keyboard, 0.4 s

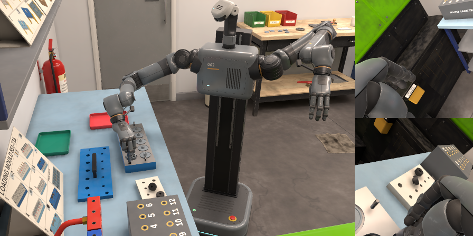R -198 830 1276, 2 100 -7, 54 -8 -84, 3, tips 17 37 123, 24 53 124, 6 59 125, -14 43 56. L 536 597 1228, 0 100 1, 22 -1 97, 96, tips 17 13 122, 29 -106 123, 6 -107 125, -18 -107 121. Base. Camera 928, 0 46 89, 100 -1 0

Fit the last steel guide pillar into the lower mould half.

R> d1 f6 w2 i1 x3
